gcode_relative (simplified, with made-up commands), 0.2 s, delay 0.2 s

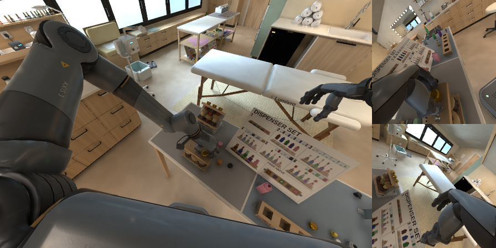R 523 -392 1248, 0 0 -100, 100 8 0, 68, tips 17 4 124, 27 89 125, 6 89 125, -16 89 121. L 383 -34 1025, -2 1 -100, 5 100 1, 40, tips 17 -18 124, 26 -75 125, 6 -75 125, -13 -40 66. Base. Camera 123 13 1580, 60 10 -79, 17 -99 0

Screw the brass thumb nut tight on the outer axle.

T2 G91 G1 X1.1 Y-1.0 Z0.1 A0.1 B0.2 C22.7 S40.2
